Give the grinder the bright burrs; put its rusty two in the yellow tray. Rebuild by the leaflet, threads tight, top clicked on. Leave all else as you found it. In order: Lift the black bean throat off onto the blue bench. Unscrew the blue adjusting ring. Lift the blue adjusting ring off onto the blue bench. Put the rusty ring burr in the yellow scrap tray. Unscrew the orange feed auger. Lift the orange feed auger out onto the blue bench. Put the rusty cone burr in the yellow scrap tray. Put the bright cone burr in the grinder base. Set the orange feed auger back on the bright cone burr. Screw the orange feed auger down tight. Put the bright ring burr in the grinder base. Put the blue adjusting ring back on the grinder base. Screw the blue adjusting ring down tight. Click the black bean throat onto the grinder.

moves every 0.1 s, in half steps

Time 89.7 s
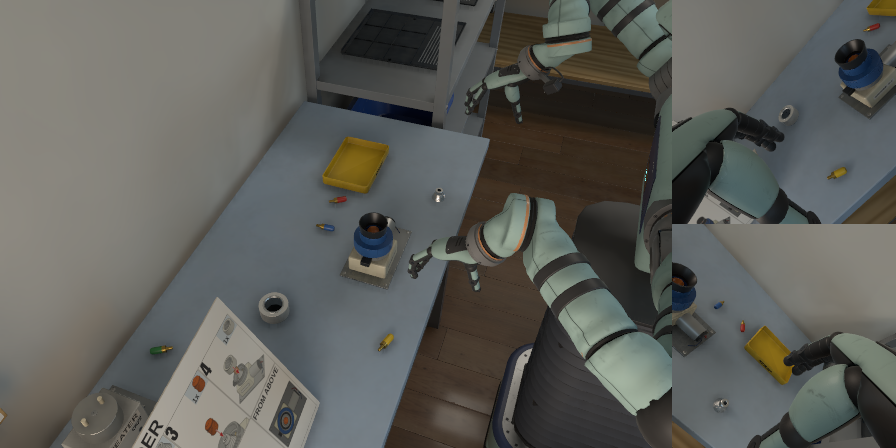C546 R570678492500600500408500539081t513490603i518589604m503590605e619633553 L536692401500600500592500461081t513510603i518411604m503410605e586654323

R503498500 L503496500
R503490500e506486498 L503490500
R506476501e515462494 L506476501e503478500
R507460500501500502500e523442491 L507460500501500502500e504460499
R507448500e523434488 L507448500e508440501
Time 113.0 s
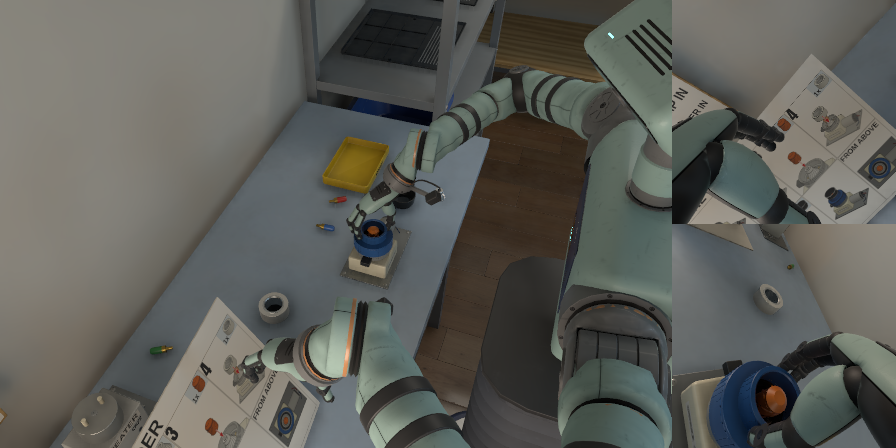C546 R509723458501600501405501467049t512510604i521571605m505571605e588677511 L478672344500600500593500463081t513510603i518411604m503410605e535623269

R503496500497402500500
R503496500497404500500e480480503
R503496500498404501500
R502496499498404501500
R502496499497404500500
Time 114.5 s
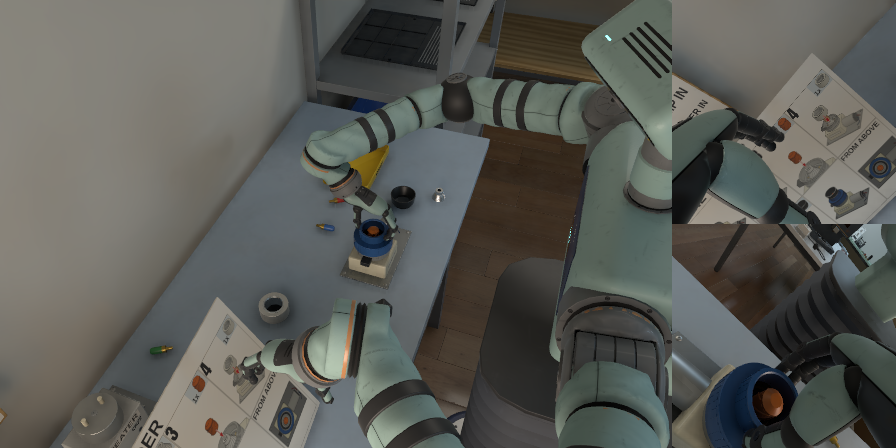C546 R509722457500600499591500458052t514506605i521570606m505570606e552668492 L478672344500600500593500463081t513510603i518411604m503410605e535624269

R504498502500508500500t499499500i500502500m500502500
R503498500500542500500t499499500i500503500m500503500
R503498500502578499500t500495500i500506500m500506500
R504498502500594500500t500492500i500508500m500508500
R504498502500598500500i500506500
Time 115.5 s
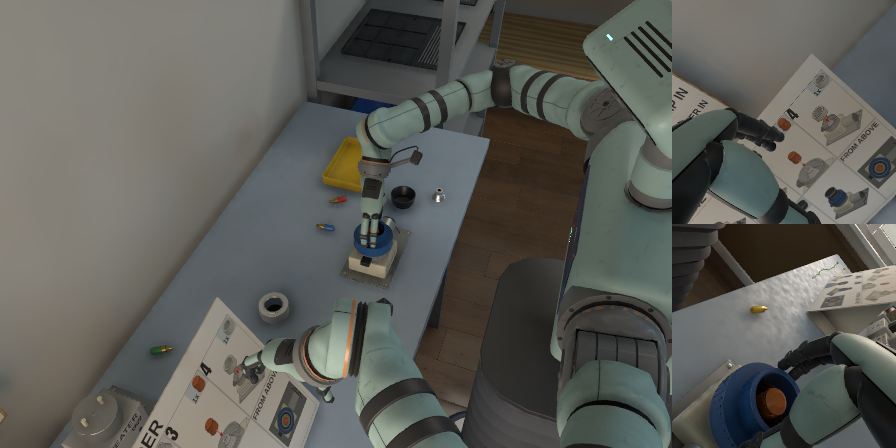C546 R509723458501600500463501407069t513498605i521580606m505580606e579672510 L478672344500600500593500463081t513510603i518411604m503410605e535624269

R503496500500598503500
R503496500501596502500
R502496499498596501500e525510504
R502498496498598501500
R503496498500598503500t500501500i499498500m500498500
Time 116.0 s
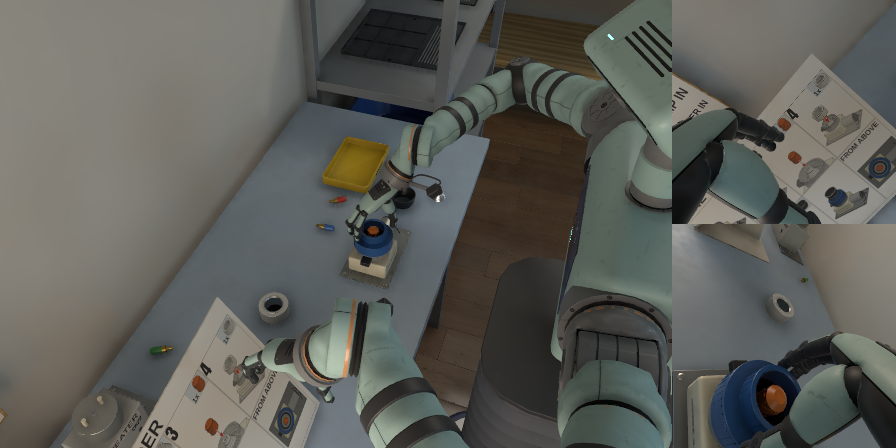C546 R509723458502600499404502473069t513498605i521580606m505580606e588673513 L478672344500600500593500463081t513510603i518411604m503410605e535623269

R502496499502598503500t500503500i499496500m500496500
R500496497501598502500m500496500
R499496498501598502500t500503500i500496500m500495500
R500496500503590500500t500503500i500496500m500495500
R502494499504556502500i500496500m500495500
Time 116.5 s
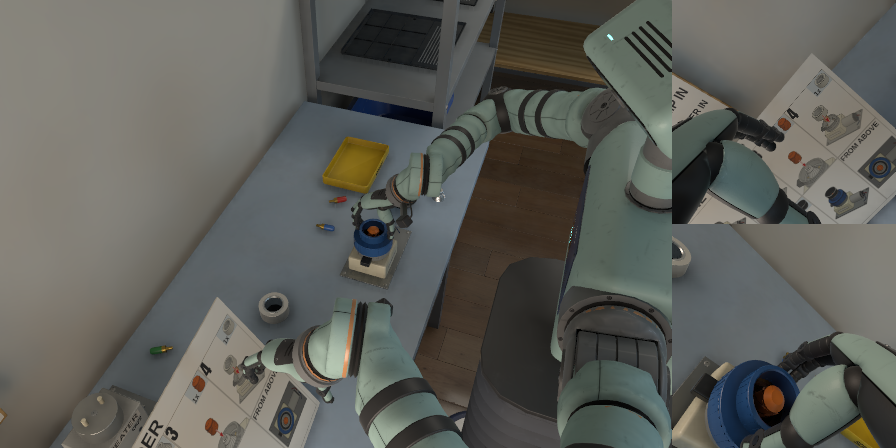C546 R509722458501600499417502556058t513503605i520574606m505573606e578684504 L478672344500600500593500464081t513510603i518411604m503410605e535623269

Rt500503500i500496500m500495500
Ri500496500m500495500
Rt500503500i500501500m500500499
hold
Rt500503500m500501500
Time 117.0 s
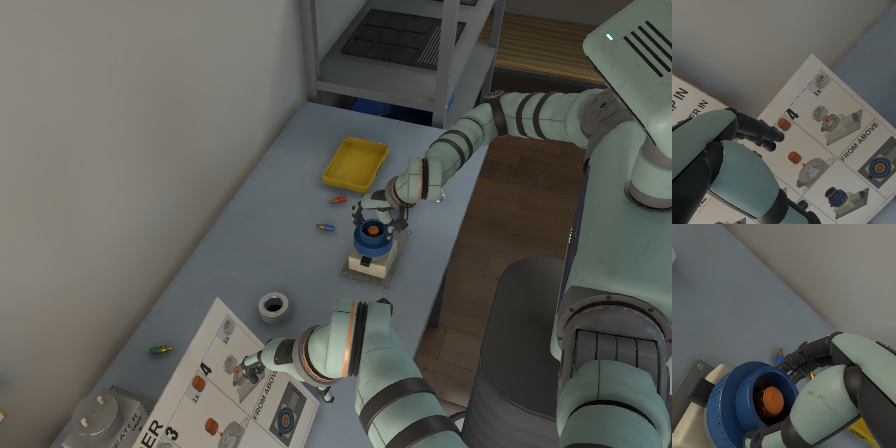C546 R509722458500600500419500559054t513506605i520573606m505572605e576685502 L478672344500600500593500463081t513510603i518411604m503410605e535623269

Rt500503500i500501500
hold
R503498500500494500500t500498500
R503498500499460498500t500507499i500496500m500495499
R503498500497422500500t501517498i499491500m500490498
R503498500498406501500t501524496i499488499m500487497
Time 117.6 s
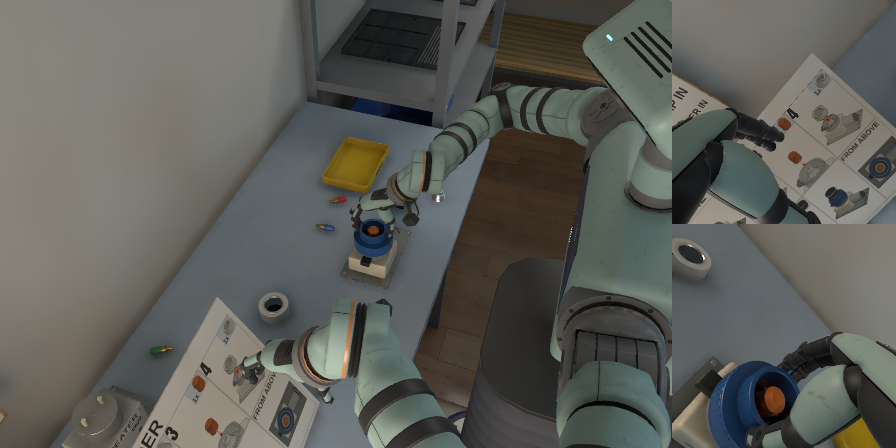C546 R509723458501600500405501532050t513509605i520572606m505572605e581682507 L478672344500600500593500463081t513510603i518411604m503410605e535623269

R503496500498402501500
R503496500498402501500t501524495i499486498m500485497
R503496500498402501500i499486499
R503496500498402501500
R502496499498402501500
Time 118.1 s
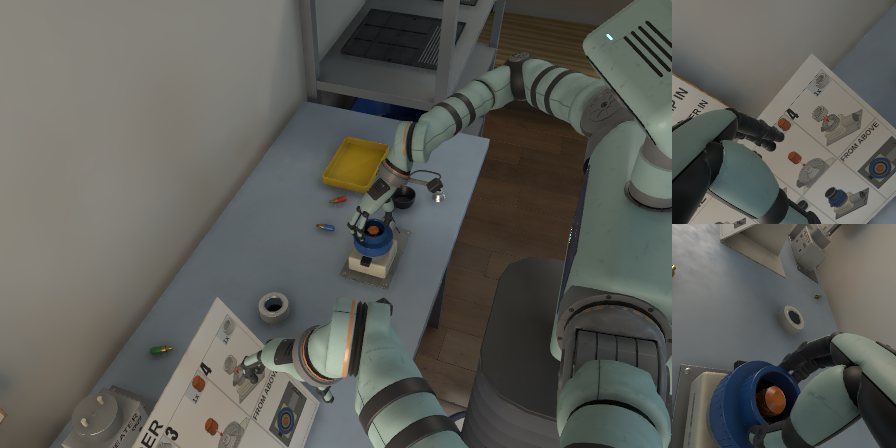C546 R509722458501600501418501443049t512510604i520571605m504571605e587670514 L478672344500600500593500464081t513510603i518411604m503410605e535623269

R503496500497404500500
R503496500497404500500
R502496499498402501500
R503496498498402501500
R503494498500402500500
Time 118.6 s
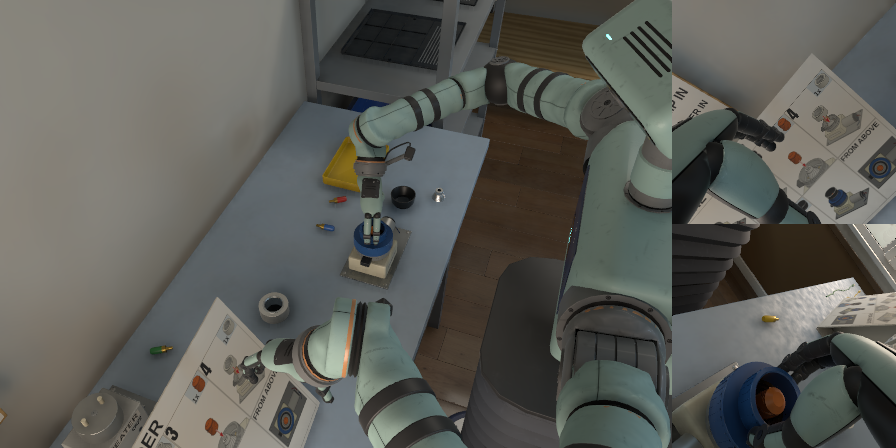C546 R509722458500600500487500401049t512510604i520571605m504571605e574670508 L478672344500600500593500464081t513510603i518411604m503410605e535623269

R503494498500402500500
R504496499500404500500
R504496499500404500500
R504494499503404500500t503526496i499489499m501487498
R504494499503410500500t502520497i499492499m501491498
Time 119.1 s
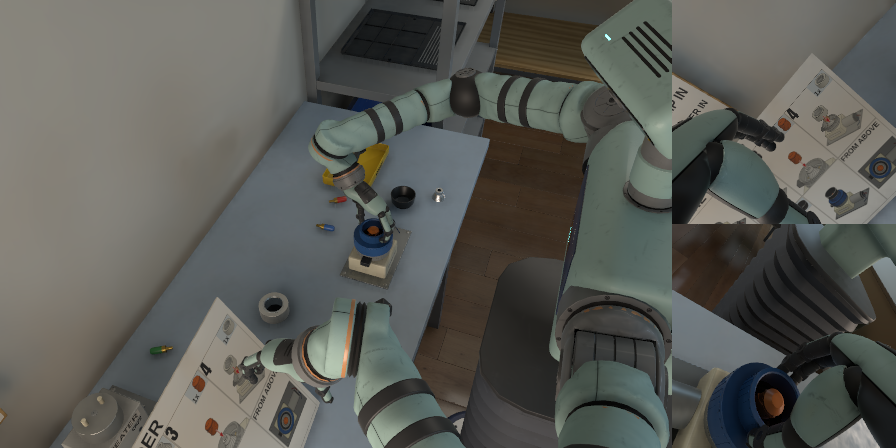C546 R509722458500600499572499430049t512508604i520570606m504570605e556668496 L478672344500600500593500464081t513510603i518411604m503410605e535624269

R504496499502444499500t500507500i500497500m500497500
Rt499500500i500501500m500501500
Rt499499500i500502500m500502500
R504496502501508502500t499499500i500502500m500503500
R503496500501542502500t499499500i500503500m500503500
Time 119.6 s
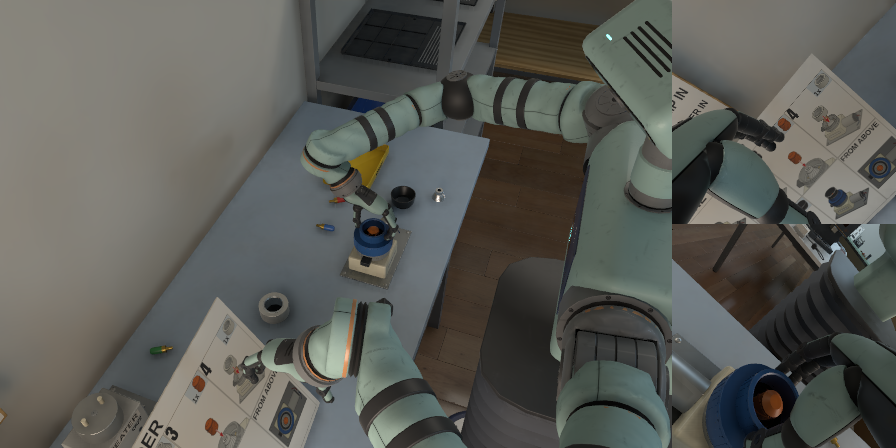C546 R509722458500600499590500456054t512505604i520572606m504571605e552666492 L478672344500600500593500463081t513510603i518411604m503410605e535624269

R503498500500578500500t500495500i500506500m500506500
R504498502499594498500t501491500i500508500m500508500
R504498502500598500500t501493500i500505500m501506500
R504498502500598500500t501498500
R502498503498598501500
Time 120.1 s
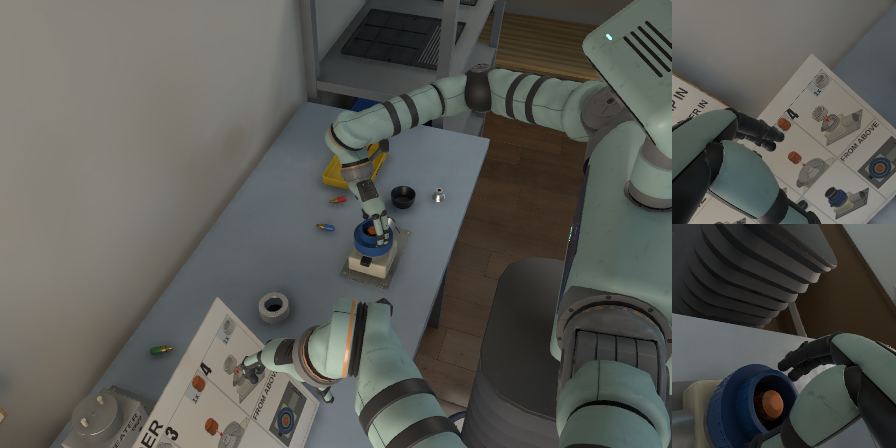C546 R509722458501600500527500404070t512497604i520579606m505580605e567670504 L478672344500600500593500463081t513510603i518411604m503410605e535624269

R501498502498598501500
R503498500500598500500t500501500
R503498500500598500500
R503498500500598503500
R504496499500598503500
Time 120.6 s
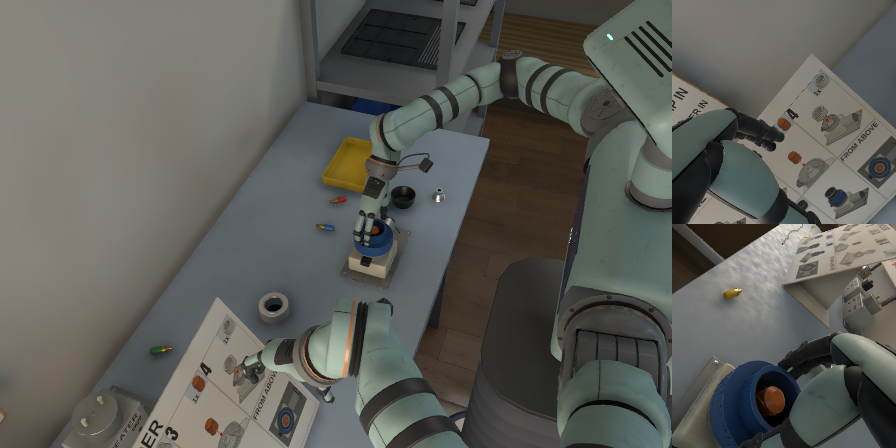C546 R509722458502600501447502415068t513499605i520579606m505580605e584668513 L478672344500600500593500463081t513510603i518411604m503410605e535623269

R503496498498598501500
R502496496498596501500e511528495
R500498497500596503500t500503500i500499500m500498500
R500496500501598504500t500505500i500496500m500495500
R502496499502600503500t500505500
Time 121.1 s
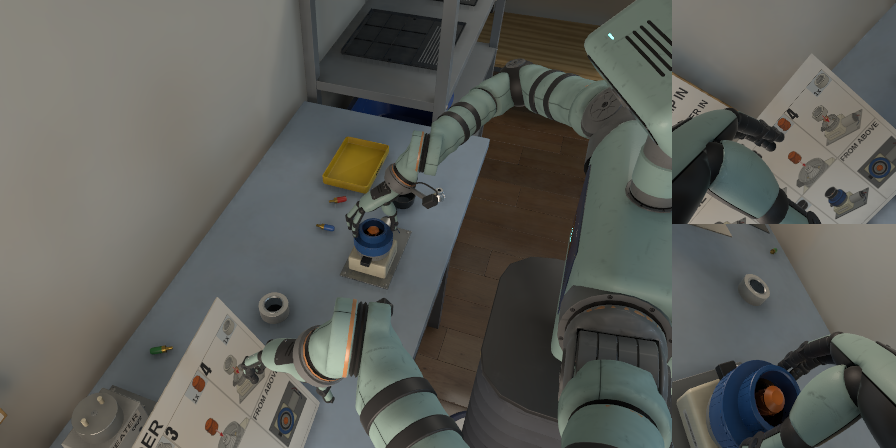C546 R509722458501600499400501500064t513501605i520578606m505578605e585675511 L478672344500600500593500463081t513510603i518411604m503410605e535623269

R502496499501600502500t500505500i500497500m500495500
R500494497501592502500t500505500i500497500m500495500
R500494497504556502500t500505500i500496500m500495500
Rt500504500m500495500
Rt500499500i500496500m500500499
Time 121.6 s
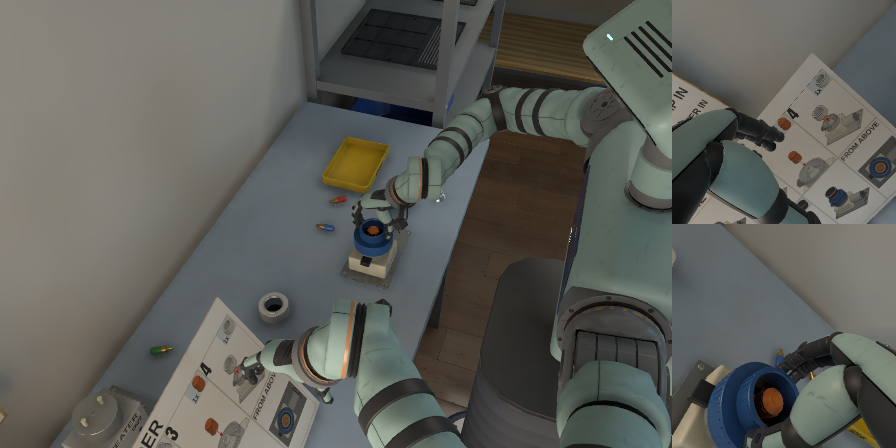C546 R509722458500600500419500559053t512507605i520572606m505572606e575682503 L478672344500600500593500463081t513510603i518411604m503410605e535623269

R503496500500500500500m500501500
Rt500505500i500499500m500497499
R503498500500494500500t501515499i499495500m500492499
R503498500500460500500t502524497i499490499m500487498
R503498500498422501500t502525496i499488499m500487498
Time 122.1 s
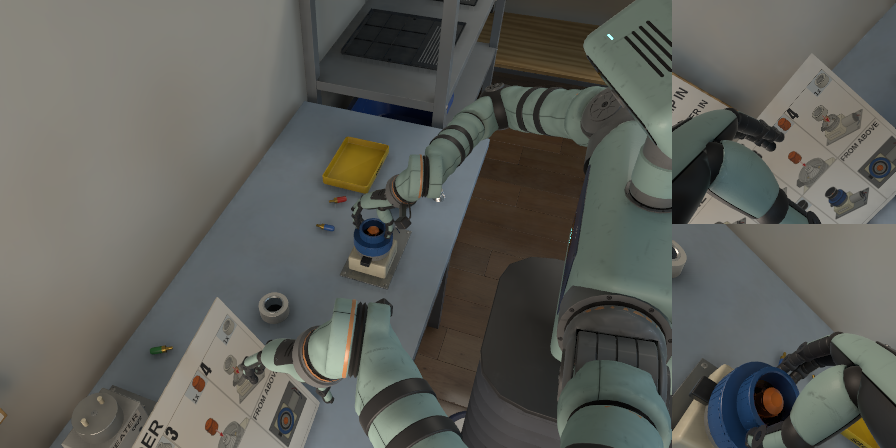C546 R509722458501600500412501548050t513509605i520571606m505571605e577681505 L478672344500600500593500463081t513510603i518411604m503410605e535623269

R503498500498406501500t501525495i499487498m500486497
R504498499498402501500
R504498499498402501500i499487499
R503498500498402501500
R503498500497402500500
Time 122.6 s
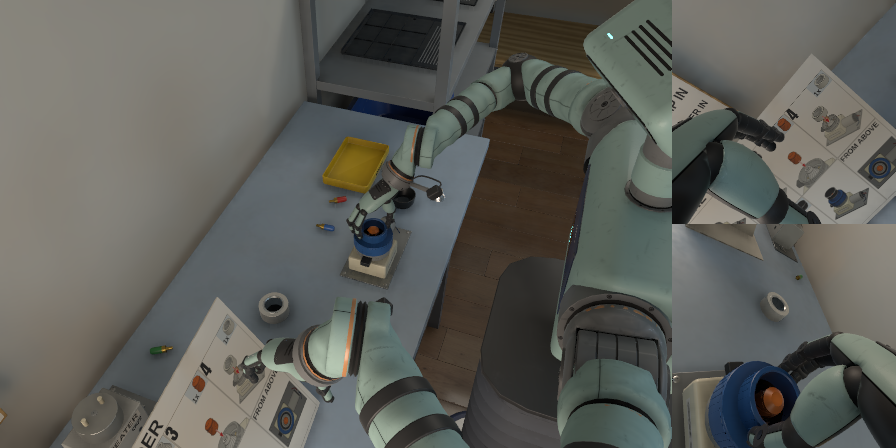C546 R509722458500600501409501459049t512509604i520571605m505571605e587670514 L478672344500600500593500464081t513510603i518411604m503410605e535623269

R503498500497404500500
R503498500498404501500
R503498500498402501500
R503498500499402498500
R503498498499402498500
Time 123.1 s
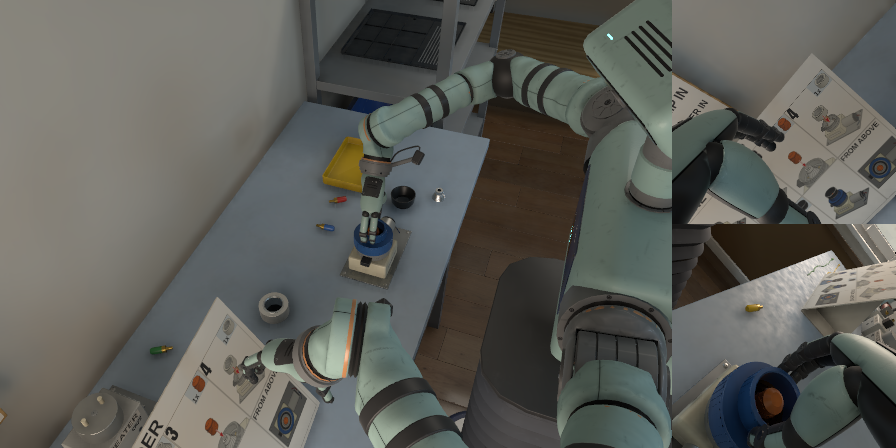C546 R509722458500600500469500405049t512509604i520571605m505571605e577668510 L478672344500600500593500464081t513510603i518411604m503410605e535623269

R503498498500402500500
R504496499500404500500
R504496499500404500500
R504498499501402502500t504526496
R504498499503404500500
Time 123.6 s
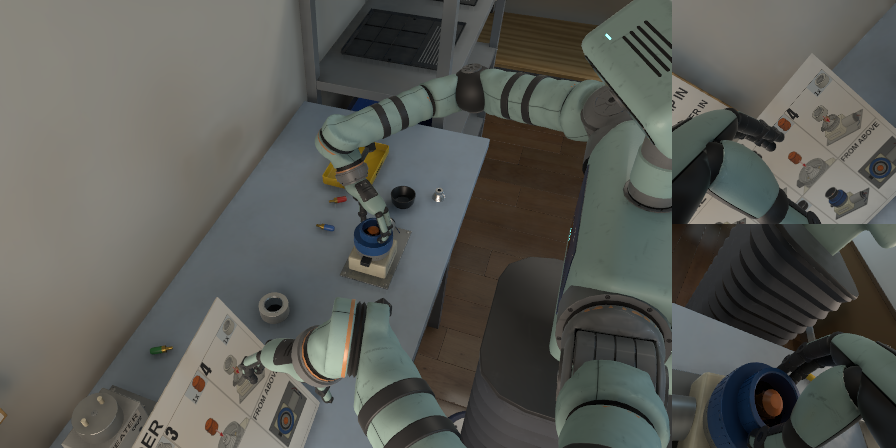C546 R509722458500600498565499424049t511508604i520570606m505570605e559667499 L478672344500600500593500464081t513510603i518411604m503410605e535623269

R504496499503410500500
R503494500502444499500
R503492500502482499500
hold
hold
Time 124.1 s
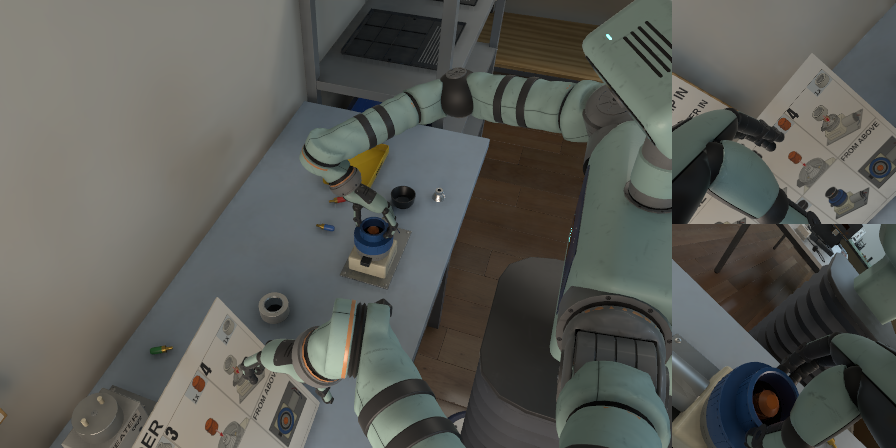C546 R509721457500600499591499458049t513508605i520570606m505569605e552665492 L478672344500600500593500463081t513510603i518411604m503410605e535623269

hold
hold
R503480500500510500500
R503460500500520500500
R503446500500528500500
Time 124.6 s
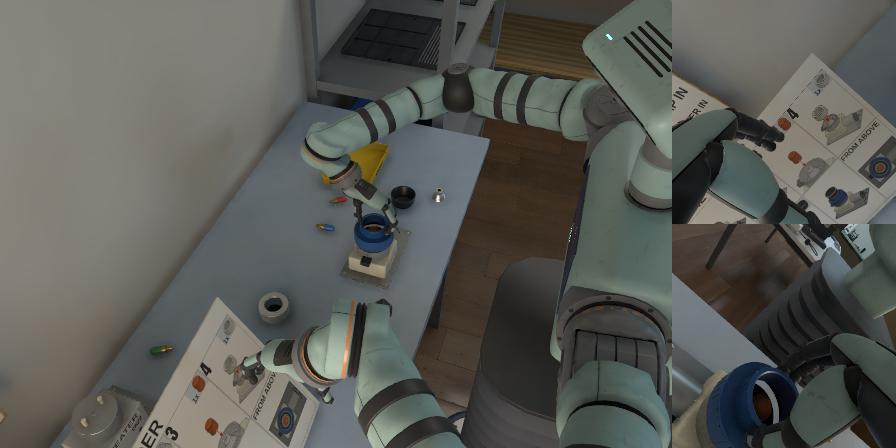C546 R509717457500600499587499451049t513508605i520570606m505569605e553662494 L478672344500600500593500463081t513510603i518411604m503410605e535623269

R502442499500534500500t501527495i499489499m500488498
R489452485500536500500
R475468469500536500500
R463504453500538500500
R455536441500538500500
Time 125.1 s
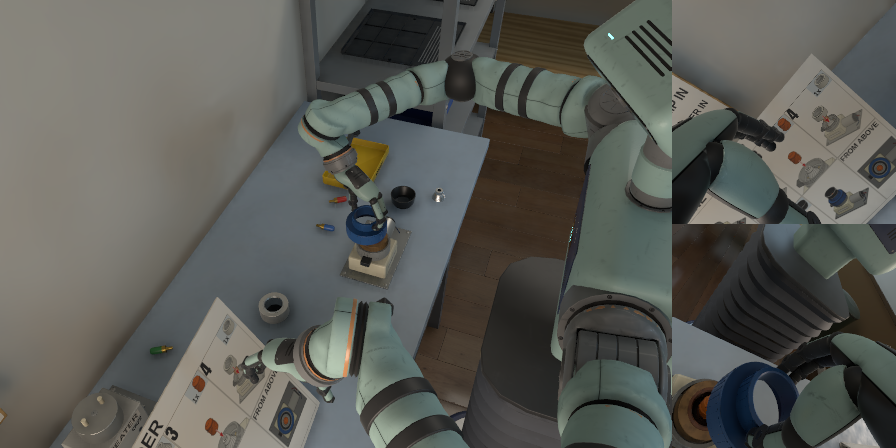C546 R504708451500600500566500425049t513508605i520570606m505570605e552659494 L478672344500600500593500464081t513510603i518411604m503410605e535623269

R453548435498538501500
R453550435498538501500
R456548440500536503500
R460546445500536503500
R471542460500538503500
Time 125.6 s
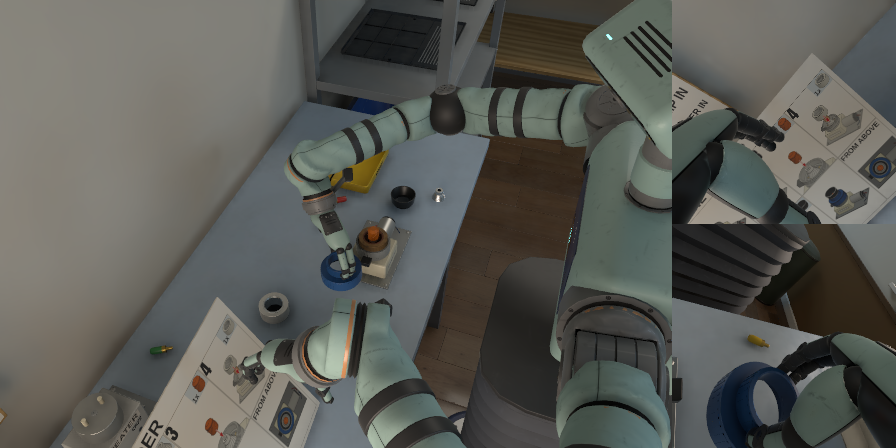C546 R492721435501600500539499408049t513508605i520570606m505570605e545669482 L478672344500600500593500463081t513510603i518411604m503410605e535623269

R482538476501538502500
R492538486500536503500e512520506
R498538494500538503500
R502534499501538502500
R503530500500536503500
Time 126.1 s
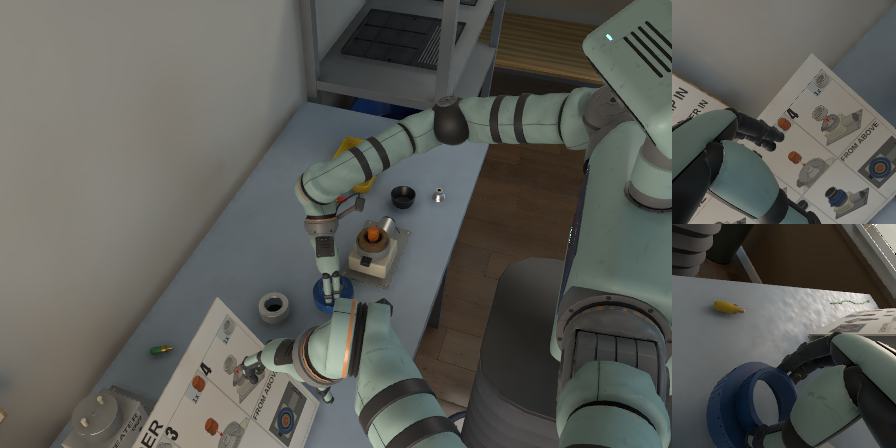C546 R488733430501600500500500400049t513508605i520570606m505570605e549675483 L478672344500600500593500463081t513510603i518411604m503410605e535623269

R504524502500528503500
R504516502500516500500t500520497i500491499m500490498
R503508500500508500500t500507500i500497500m500497500
Rt500499500i500501500m500501500
Rt500499500m500501500
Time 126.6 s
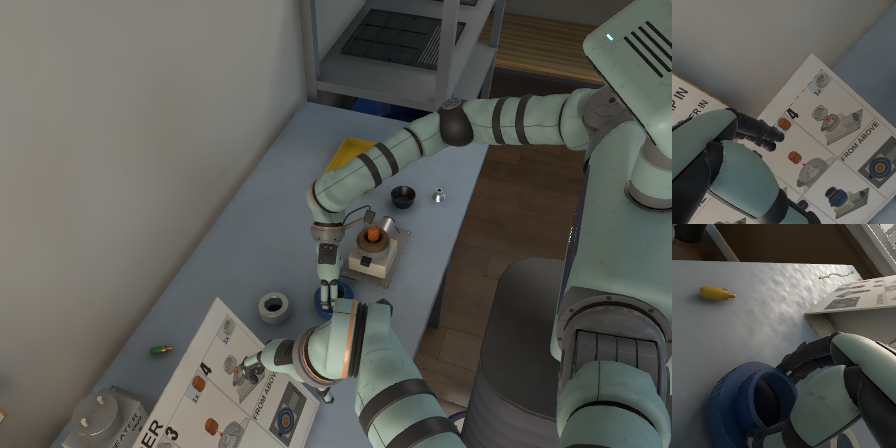C546 R488737429501600500485500401051t512507605i520571606m505570606e551677485 L478672344500600500593500463081t513510603i518411604m503410605e535623269

Rt500499500i500502500m500502500
Rt500498500i500502500m500502500
Rt500494500i500506500m500505500
Rt501492500i500508500m500508500
Rt500494500i500506500m500506500
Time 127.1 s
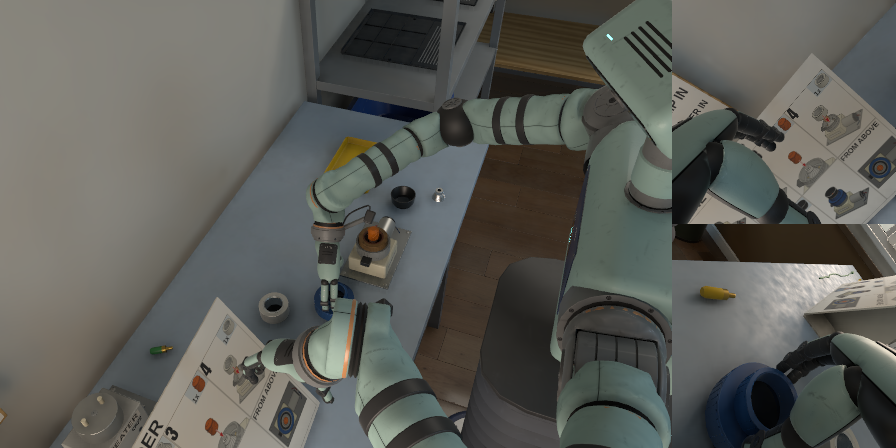C546 R488737430500600500485500401060t512502605i520576606m505575606e551677485 L478672344500600500593500463081t513510603i518411604m503410605e535623269

R501494502t500498500i500502500
R503480500500508500500
R505464504500518500500t500499500i500501500m500501500
R510448510498526501500t500499500
R517438520498532501500
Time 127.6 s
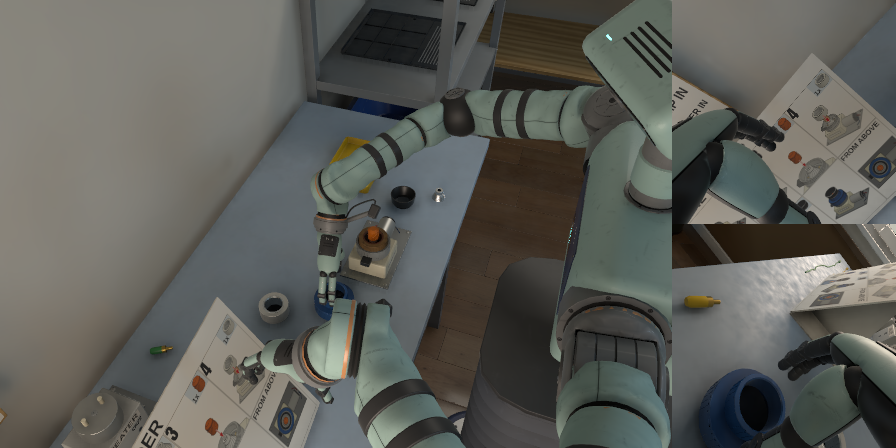C546 R488731431500600500473500404070t512498605i520581606m505580606e553673491 L478672344500600500593500463081t513510603i518411604m503410605e535623269

R531444536500534500500
R543454553500534500500
R548460559500534500500
R550462562499536498500e564454555
R550464562499534498500
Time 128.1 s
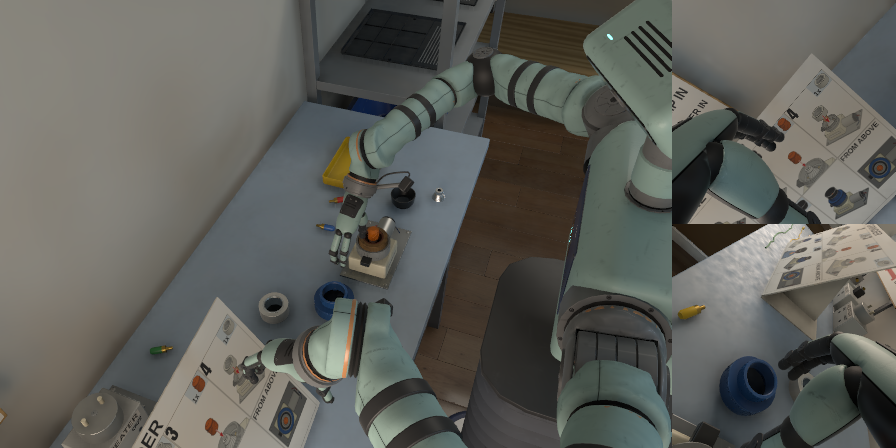C546 R499718444499600500443500418070t512497605i520581606m505580606e568661507 L478672344500600500593500463081t513510603i518411604m503410605e535623269

R548466559499534498500
R542474551499534498500
R536486543500534500500
R524508530502534499500
R513528515500534497500
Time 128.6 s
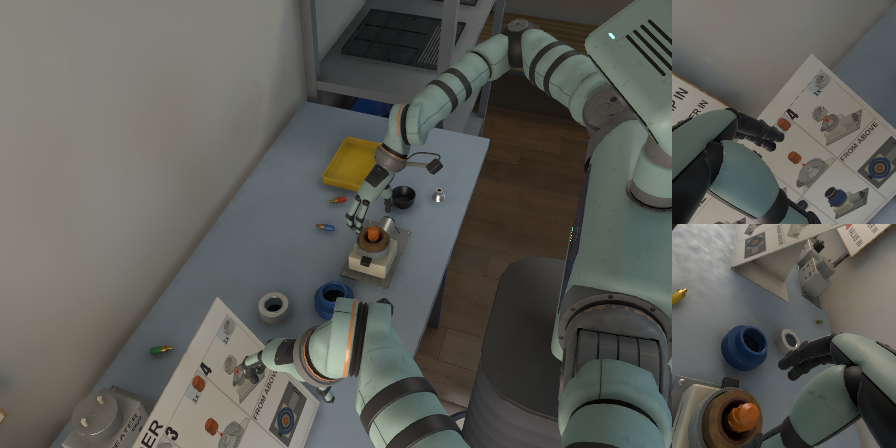C546 R508713457499600500421499439070t512497605i520581606m505580606e583654515 L478672344500600500593500463081t513510603i518411604m503410605e535623269

R506538505499536498500
R503538500500536500500
R502536499501534502500
R503534498501532502500t500502500i500498500m500498500
R502526499500526500500t500504500i500496500m500495500
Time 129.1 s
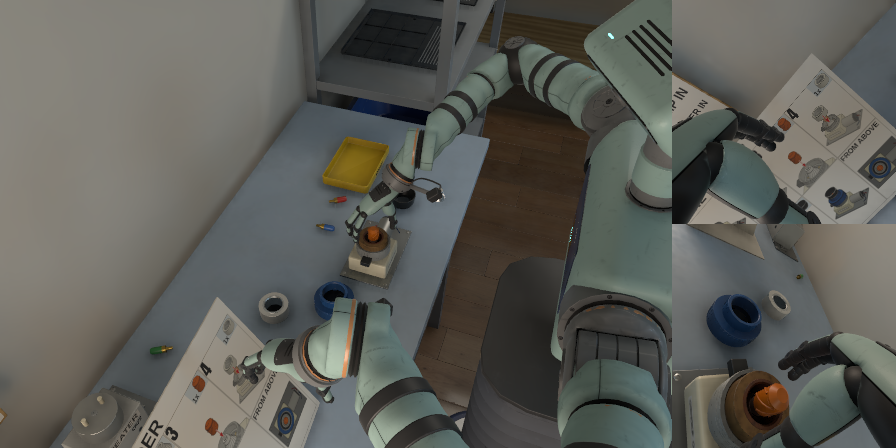C546 R509725458500600500404500471070t512498605i520580606m505580606e584663514 L478672344500600500593500463081t513510603i518411604m503410605e535623269

R502518499500518500500t500504500
R503508500t500504500i500496500m500495500
Rt500504500i500496500m500495500
Rt500504500i500496500m500495500
R502498499500498500500t500504500i500496500m500500499
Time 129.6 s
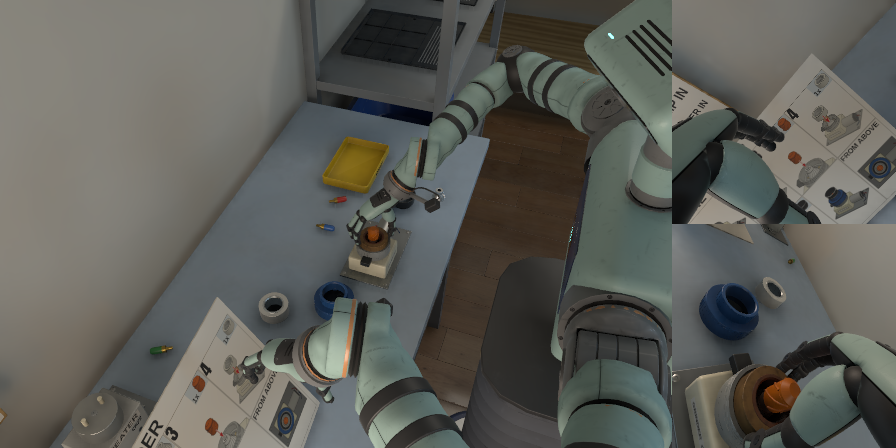C546 R509728458500600500402500478057t513504605i520574606m505573606e584666513 L478672344500600500593500463081t513510603i518411604m503410605e535623269

Rt500504500i500496500m500501500
Rt500499500i500501500m500499500
Rt501507500i499498500m500495500
Rt501515499i499493500m500491499
Rt501522498i499489500m500489498
hold
R503494500t501522497i499489499m500489498
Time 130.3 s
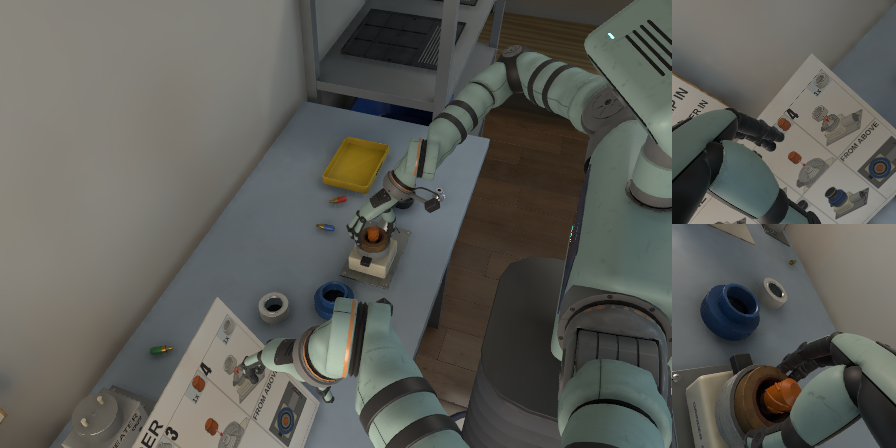C546 R509728458500600500403500478052t513507605i520572606m505572605e584666513 L478672344500600500593500463081t513510603i518411604m503410605e535623269

R503474500500506500500t501521497
R503450500500514500500
R503432500500522500500
R501426504501526502500
R497438527500528500500
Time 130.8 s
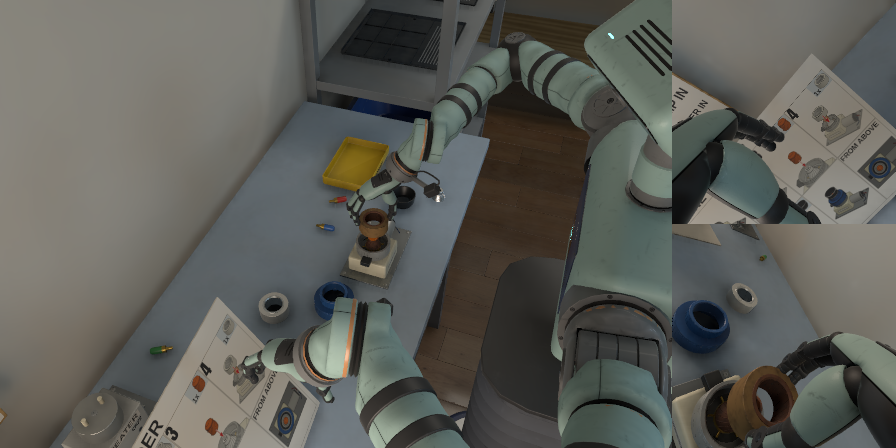C546 R509713459500600500400500495052t513507604i520572605m505572605e583660514 L478672344500600500593500463081t513510603i518411604m503410605e535623269

R493458552500528500500
R489490580500528500500
R487520598500528500500
R488532603500528500500
R486534604500528500500e518502504
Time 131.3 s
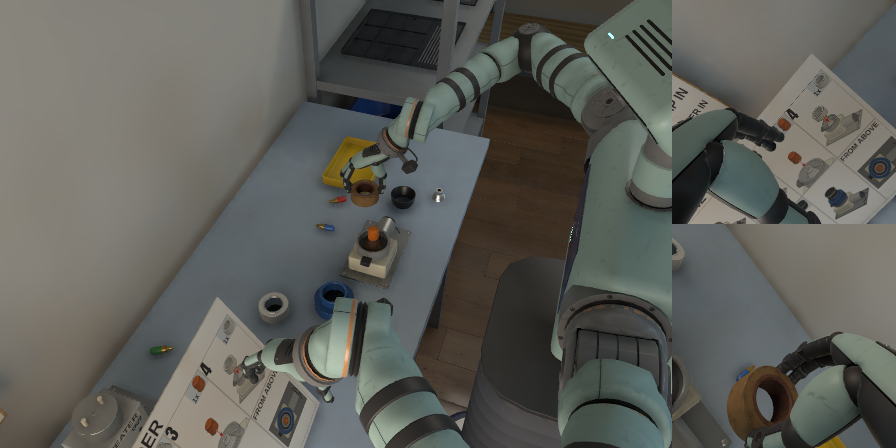C546 R505716483500600499403501522052t513507604i520572605m505572605e589657517 L478672344500600500593500463081t513510603i518411604m503410605e535623269

R485534602501528502500
R485532602503528500500
R488534603503528500500
R487534601501528502500
R487532601501528502500
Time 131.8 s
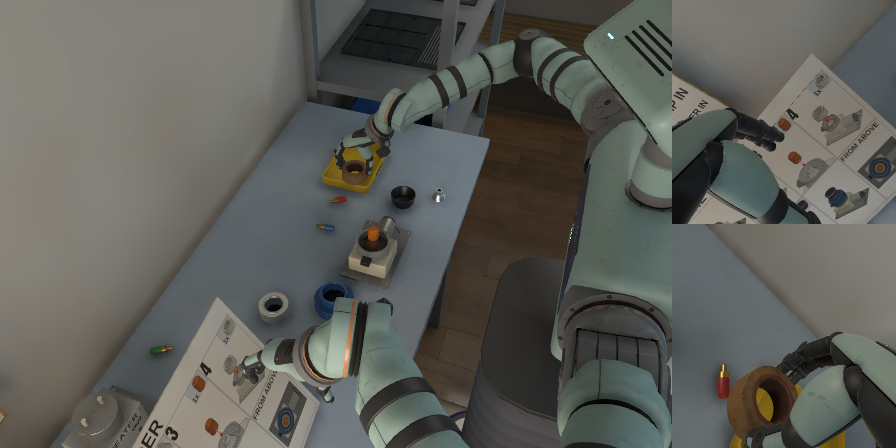C546 R500726511500600499412501547052t513507604i520572605m505572605e591660517 L478672344500600500593500463081t513510603i518411604m503410605e535623269

R486530597503526500500
R489524580503520500500
R494518556501514502500
R498508528
hold
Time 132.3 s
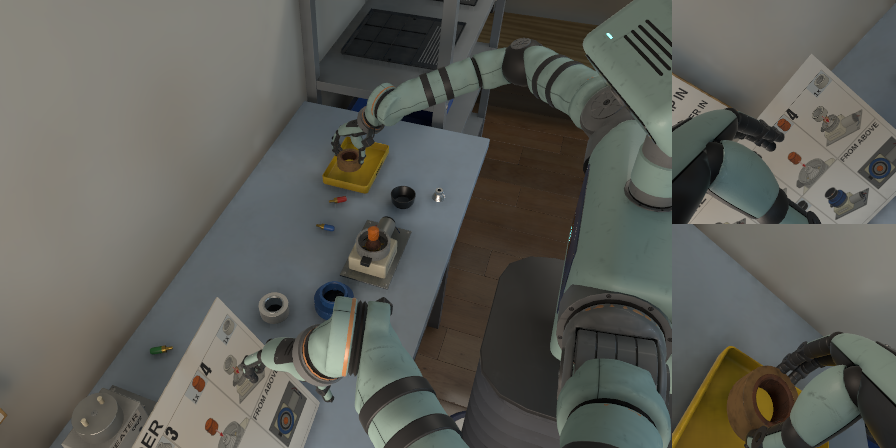C546 R497731527500600499419501559052t513507604i520572605m505572605e587664515 L478672344500600500593500463081t513510603i518411604m503410605e535623269

hold
R502496499
R500498500
R502508499
R505520496
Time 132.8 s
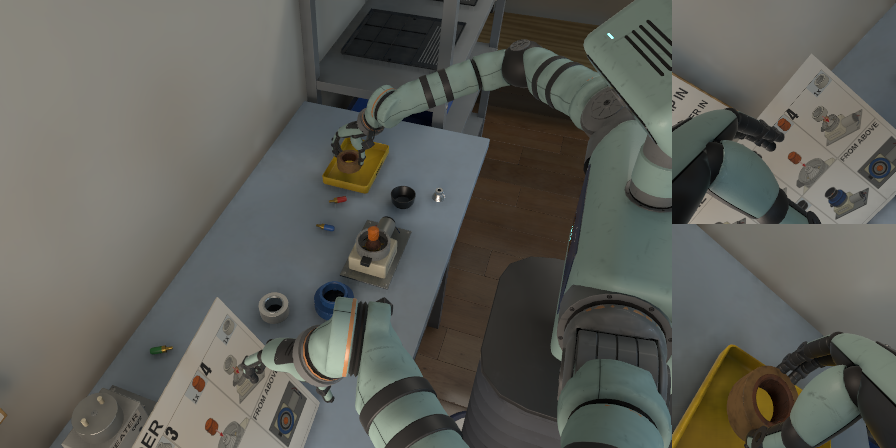C546 R497733527500600500419500559052t513507604i520572605m505572605e587664515 L478672344500600500593500463081t513510603i518411604m503410605e535623269

R506526495
R504528495
R504524495
R505518496t501516499i500492500m500492499
R503508498t500505500i500497500m500497500
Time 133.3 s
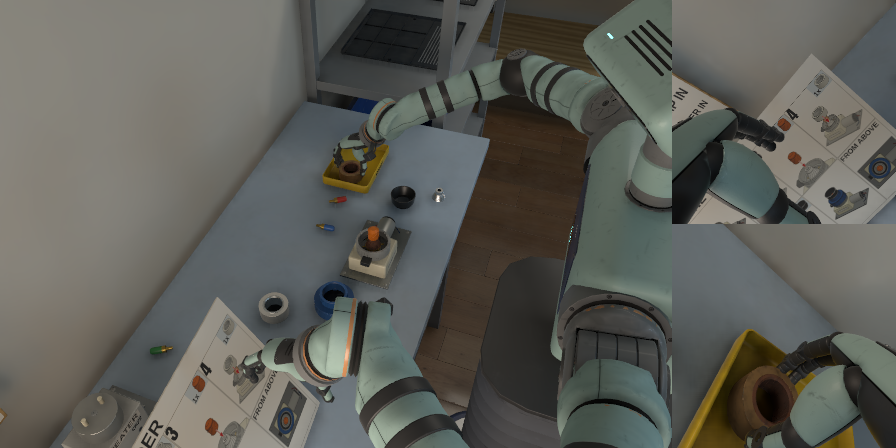C546 R498741526500600500419500559052t513507605i520572605m505572605e587669514 L478672344500600500593500463081t513510603i518411604m503410605e535623269

R502500499t500499500i500501500m500501500
Rt500499500i500501500m500501500
Rt500499500i500502500m500502500
Rt500498500i500503500m500502500
Rt500494500i500506500m500506500
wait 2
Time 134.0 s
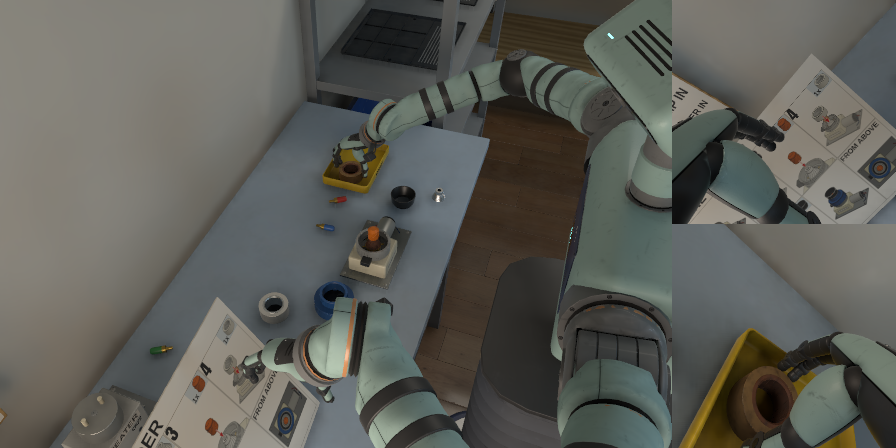C546 R498741526500600500419500559067t512500605i521579606m505579605e587669514 L478672344500600500593500463081t513510603i518411604m503410605e535623269

R502482499e495486504
R502462496502502499500t500502500i499498500m500497500
R505446479502504499500t500508500i499492500m500491500
R508436460500506500500t500512500i500489500m500488500
R512446435500506500500t500511500i500489500m500488500
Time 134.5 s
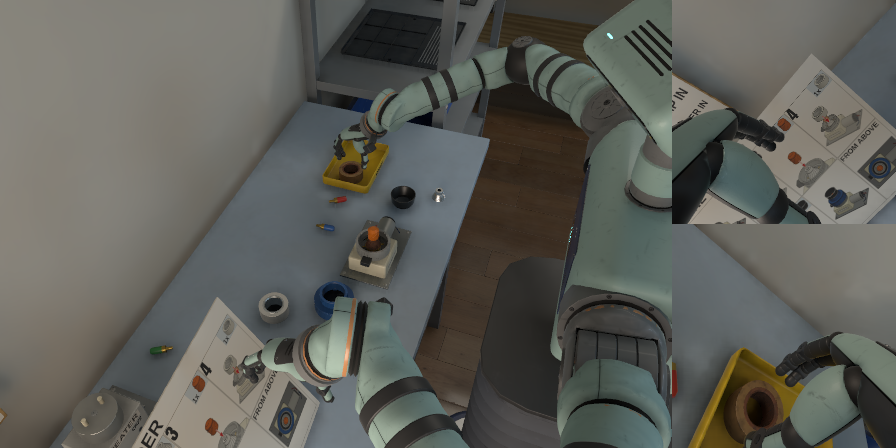C546 R499729520500600501421499562050t512507605i520571606m505569605e588663516 L478672344500600500593500463081t513510603i518411604m503410605e535623269

R515460412499504498500t500511500i500490500m500495500
R514468403499504498500t500503500i500495500m500495500
R514470401499506498500t500503500i500496500
R516470399499506498500t500499500i500499500m500499500
R516470399500506500500t501509499i500495499m500496499e470496492
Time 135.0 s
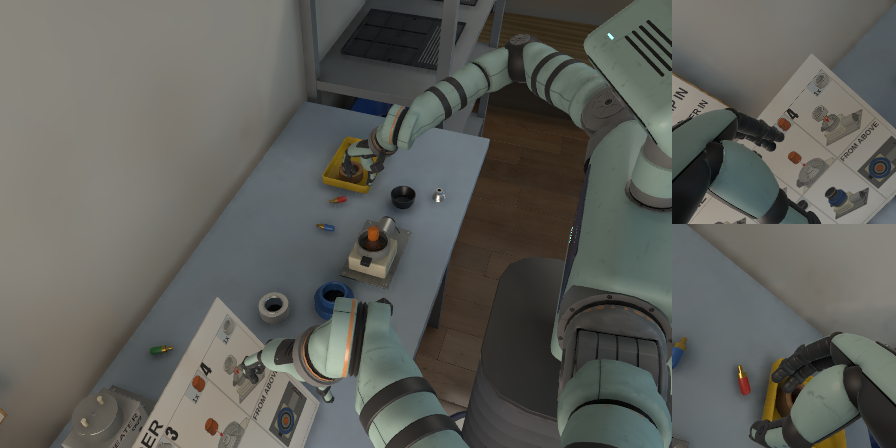C546 R503721494500600500424500566037t512514605i520563606m505563605e586662515 L478672344500600500593500464081t513510603i518411604m503410605e535623269

R516470399500506500500t500502500i500499500m500499500
R517472401499504498500t501508499i500496499m500496499
R517472401499504498500t500499500i500501500m500501500
R515472402499506498500
R512476412499506498500
